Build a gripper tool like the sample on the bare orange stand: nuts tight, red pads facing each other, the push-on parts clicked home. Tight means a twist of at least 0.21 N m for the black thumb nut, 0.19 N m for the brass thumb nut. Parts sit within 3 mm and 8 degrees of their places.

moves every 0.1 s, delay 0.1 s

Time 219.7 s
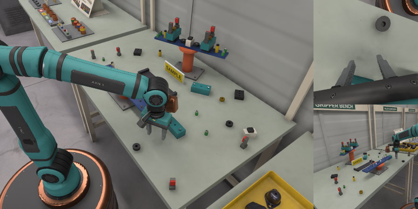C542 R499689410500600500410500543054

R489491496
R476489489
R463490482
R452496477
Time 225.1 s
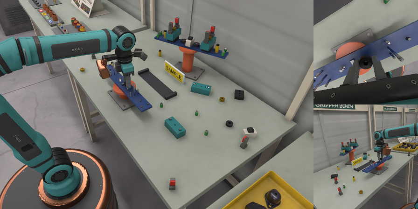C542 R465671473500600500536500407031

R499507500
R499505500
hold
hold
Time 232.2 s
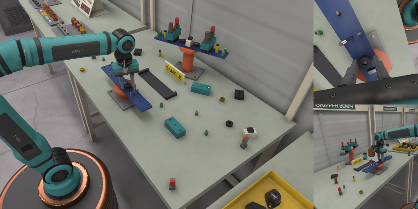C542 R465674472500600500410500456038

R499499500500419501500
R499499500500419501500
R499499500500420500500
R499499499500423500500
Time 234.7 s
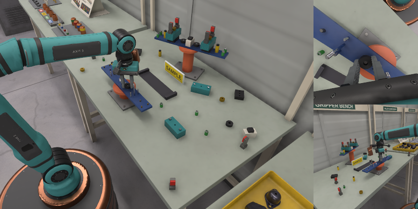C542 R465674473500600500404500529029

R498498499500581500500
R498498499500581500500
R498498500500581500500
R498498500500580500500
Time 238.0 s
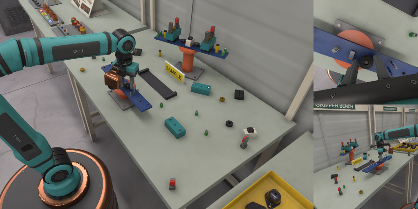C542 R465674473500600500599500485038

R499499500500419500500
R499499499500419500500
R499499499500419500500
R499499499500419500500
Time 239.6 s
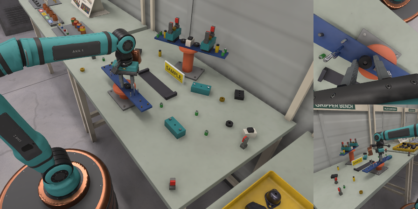C542 R465674473500600500400500496038

R500499499500419500500
R499499499500419500500
R499499499500420501500
R499499500500420501500
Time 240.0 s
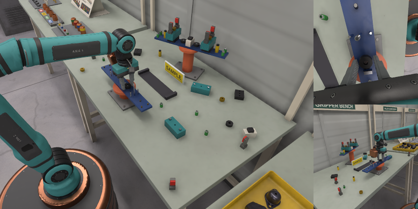C542 R465674473500600500429500430038

R500499500500420501500
R500499500500423500500
R499499499500442500500
R499499499500465500500
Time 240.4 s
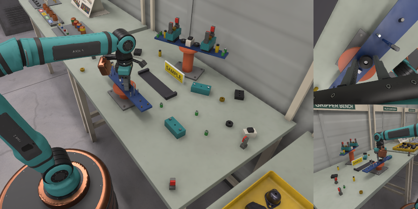C542 R465674473500600500512500401038

hold
R499499500500495500462
hold
hold
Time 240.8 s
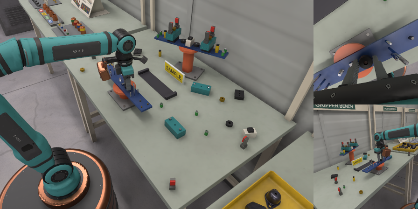C542 R465674472500600500533500406031

hold
R499499500500504500500
R499499500500523500500
R499499500500546500500
R499499500500565500500
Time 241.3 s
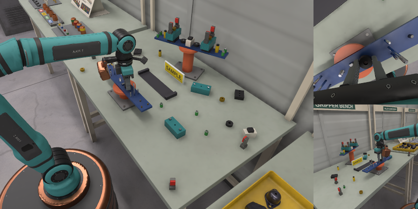C542 R465674472500600500517500401031

R499499500500575500500
R499499500500579500500
R499499500500580500500
R499499500500581500500
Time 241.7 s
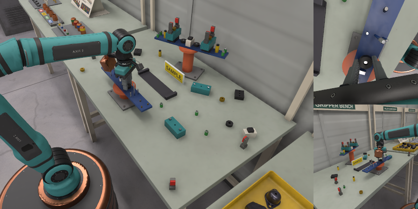C542 R465674473500600500442500418031

R499499500500581500500
R499499500500581500500
R499499500500581500500
R499499500500580500500
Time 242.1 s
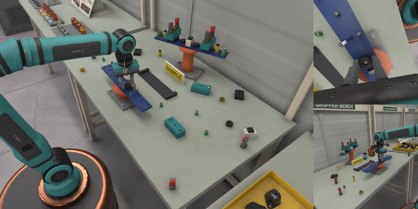C542 R465674473500600500403500478031

R499499500500580500500
R499499500500581500500
R498499500500581500500
R498499500500581500500
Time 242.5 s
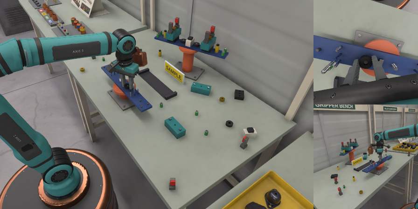C542 R465674473500600500418500557031

R498498500500581500500
R498498500500581500500
R498498500500581500500
R498498500500581500500
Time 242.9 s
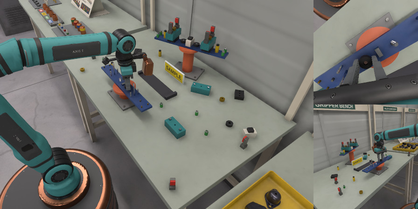C542 R465674472500600500497500600031

R498498500500581500500
R498498500500581500500
R498498500500581500500
R498498500500581500500
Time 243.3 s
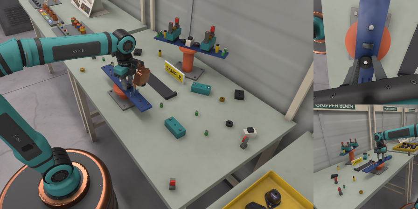C542 R465674472500600500572500569031

R498498500500581500500
R499498500500581500500
R499498500500581500500
R499498500500581500500
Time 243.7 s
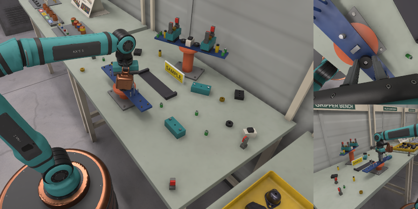C542 R465674472500600500600500493031

R499498500500577500500
R499498500500557500500
R499498500500535500500
hold
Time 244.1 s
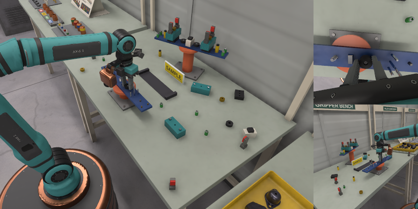C542 R465674472500600500576500435031

hold
hold
hold
hold
R499498500500500499510
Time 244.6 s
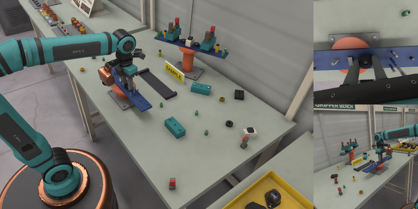C542 R465674472500600500570500429031

R499498500500500499507
hold
R499499500500500500500
R499499500500496500500
R499499500500477500500
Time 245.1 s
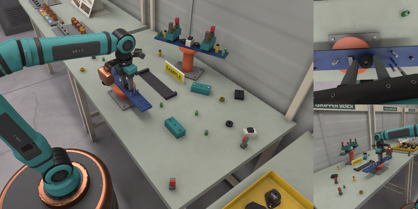C542 R465674473500600500571500429038

R499499500500454500500
R499499499500435500500
R499499499500425500500
R499499499500421500500
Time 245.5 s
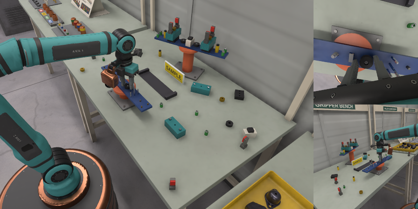C542 R465674473500600500594500466038

R499499500500419500500
R499499500500419500500
R499499500500419500500
R499499499500419500500
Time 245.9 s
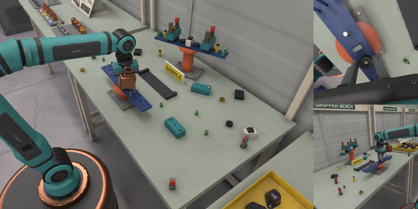C542 R465674473500600500593500536038

R499499499500419500500
R499499499500419500500
R499499499501419500500
R499499500501420500500
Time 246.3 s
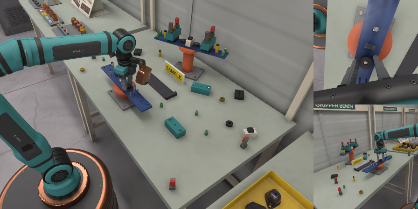C542 R465674473500600499526501597038

R499499499501420500500
R499499500501420500500
R499499499500419500500
R500499500500419500500
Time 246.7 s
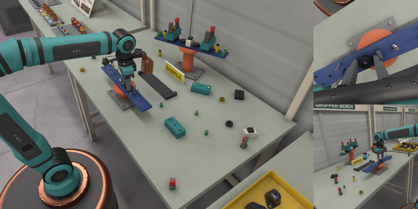C542 R465674473500600500446500584038

R500499499500419500500
R500499499501419500500
R499499499501419500500
R499499499501419500500
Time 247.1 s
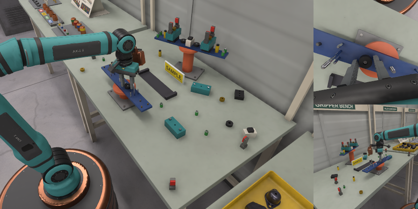C542 R465674473500600500401500517038

R499499500500419500500
R499499500500419500500
R499499500500419500500
R499499500500419500500
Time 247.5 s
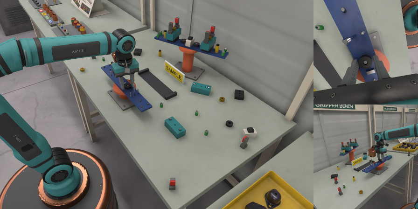C542 R465674473500600500416500446038

R500499499500420500500
R500499499500420500500
R500499499500423500500
R499499500499442500500
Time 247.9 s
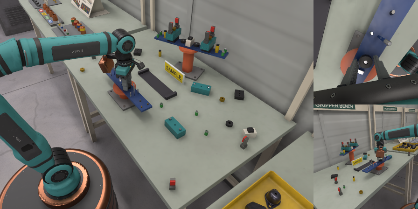C542 R465674473500600500483500402038

hold
hold
R499499500500495500462
hold
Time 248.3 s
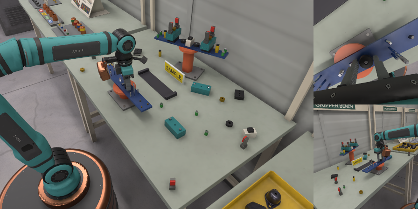C542 R465674473500600500532500405038

hold
hold
R499499500500504500500
R499499500500523500500
R499499500500546500500
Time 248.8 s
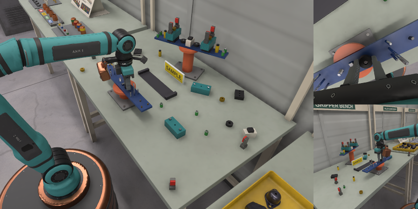C542 R465674472500600500533500405030

R499499500500566500500
R499499500500576500500
R499499500500579500500
R499499500500580500500
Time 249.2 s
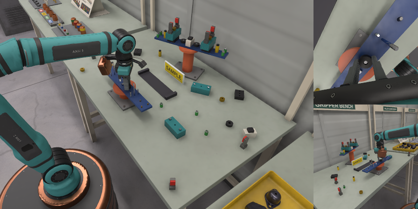C542 R465674472500600500470500405030

R499499500500580500500
R499499500500581500500
R499499500500581500500
R499499500500581500500
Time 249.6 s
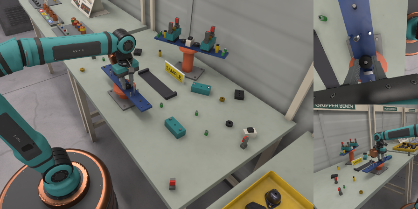C542 R465674473500600500414500448030

R499498500500581500500
R499498500500581500500
R499498500500581500500
R498498500500581500500
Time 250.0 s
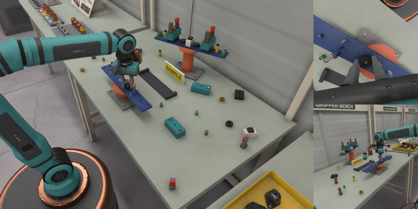C542 R465674473500600500408500539030

R498498500500581500500
R498498500500581500500
R498498500500580500500
R498498500500580500500
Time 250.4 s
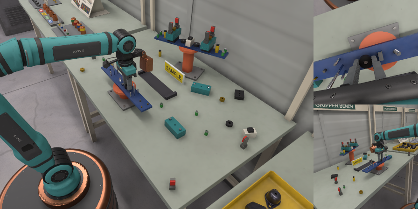C542 R465674473500600500457500590030

R498498500500581500500
R498498500499581500500
R498498500499581500500
R499498500499581500500
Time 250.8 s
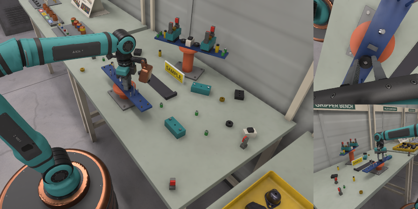C542 R465674473500600501547500588029

R499498500500581500500
R499498500500581500500
R499498500500581500500
R499498500500581500500
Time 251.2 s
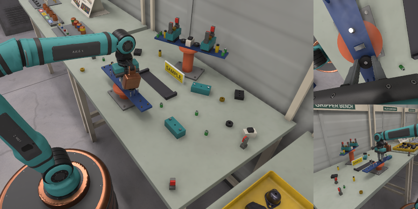C542 R465674473500600500597500524029

R499498500500581500500
R499498500500577500500
R498498500500557500500
R498498500500535500500
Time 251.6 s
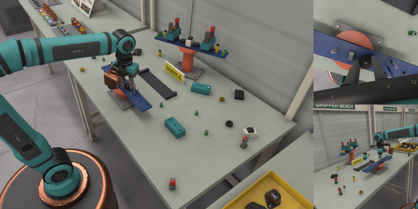C542 R465674473500600500584500446029

hold
hold
hold
hold
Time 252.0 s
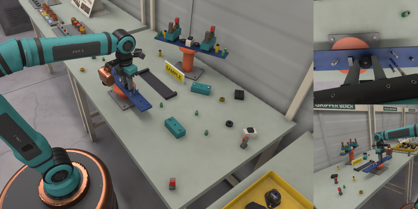C542 R465674473500600500571499429029

hold
R498498500500499501510
R498498500500499501509
R499498500
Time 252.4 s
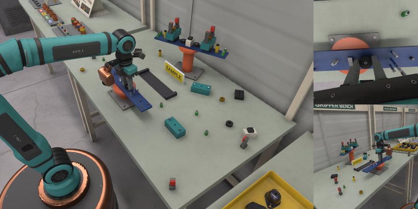C542 R465674473500600500570499429039

R500499499500500500500
R500499499500497500500
R499499499500478500500
R499499500500457500500
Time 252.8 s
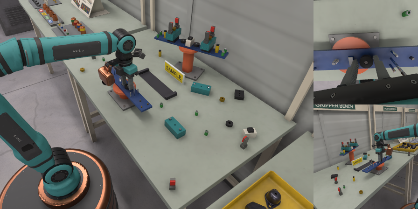C542 R465674473500600500571500429038

R499499500500438500500
R499499500501429500500
R499499499501425500500
R499499499500425500500
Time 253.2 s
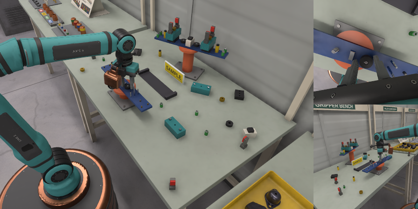C542 R465674473500600500596500472038

R499499499500424499500
R499499500500424499500
R499499500500424500500
R499499500500424500500
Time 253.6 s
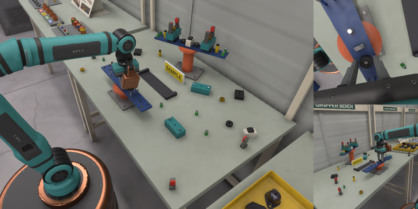C542 R465674473500600500583500556038

R499499499500424500500
R499499499501424500500
R499499499501424500500
R499499499501424500500
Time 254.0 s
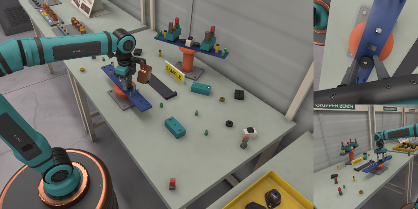C542 R465674473500600500528500596038

R500499500500424500500
R499499500500427500500
R499499500500446500500
R499499499501467500500
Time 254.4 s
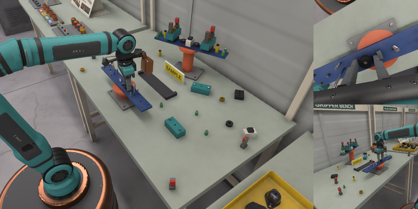C542 R465674473500600500452500588038

hold
R500499499501495500494
hold
hold
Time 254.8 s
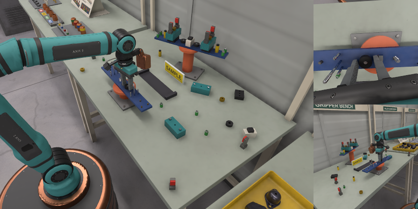C542 R465674473500600500429500571038

hold
hold
hold
R499499500500500500494
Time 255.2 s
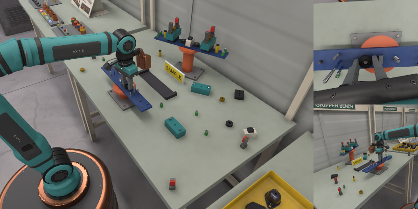C542 R465674473500600500429499571032

hold
R498499500500500500494
hold
R499499500500504500494
R499499500500522500500
R499499500500543500500
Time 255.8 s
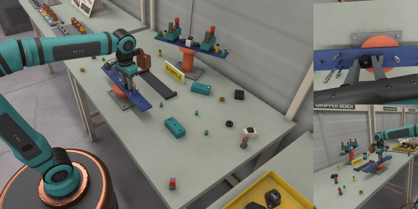C542 R465674472500600500432500574029

R499499500500560500500
R499499500500570500500
R498499500499574500500
R498499500499575500500
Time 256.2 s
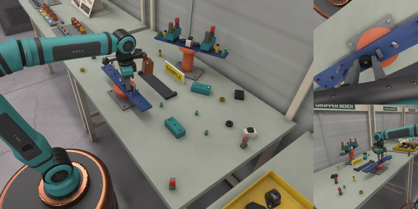C542 R465674472500600501491499600029

R498499500499575500500
R498498500499575500500
R498498500499575500500
R499498500500576500500
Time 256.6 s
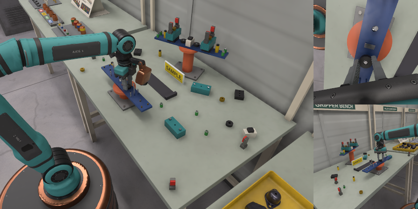C542 R465674472500600500563500578029

R499498500500576500500
R499498500500576500500
R499498500500576500500
R499498500500573500500
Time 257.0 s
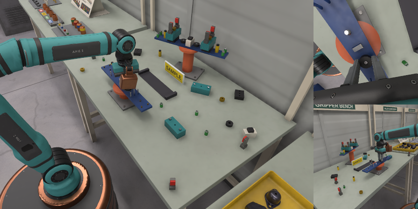C542 R465674473500600500597500522030

R499498500500555501500
R498499499500534500494
R498499499500516500494
R498499499500506500500
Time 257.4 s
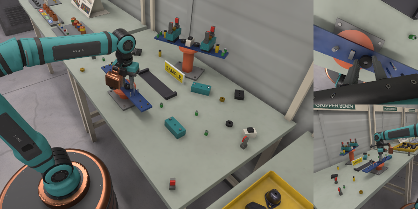C542 R465674473500600500595500468031

R498499500500502501504
hold
hold
hold
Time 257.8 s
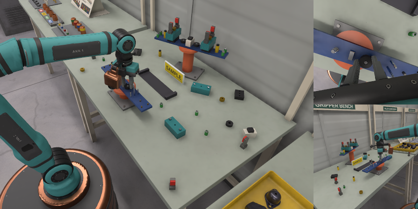C542 R465674473500600500593500464030

R499499500500499500510
R499499500500499500508
hold
R499499499
hold
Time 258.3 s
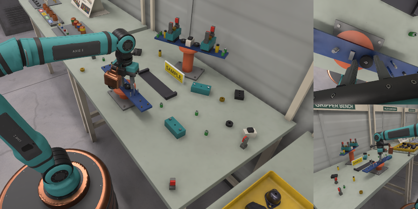C542 R465674473500600500593500464040

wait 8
R499499499
hold
hold
R500492499
R502485499501499500500
